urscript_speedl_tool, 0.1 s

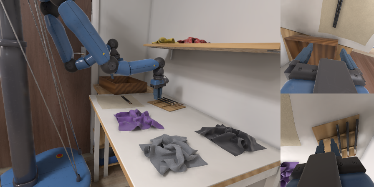R 140 286 1044, 8 99 7, 79 -11 60, 24. L -140 188 1193, 23 97 11, -88 26 -41, 94. Base. Camera 336, 2 25 97, 100 -8 0

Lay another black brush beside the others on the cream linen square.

speedl(in_tool([-0.101, 0.096, 0.013, -0.12, 0.04, -0.18]), a=5) # right
rq_move(190) # right
speedl(in_tool([0.000, 0.000, 0.000, 0.00, 0.00, 0.00]), a=5) # left
rq_move(0) # left
set_base([0.000, 0.000, 0.00])
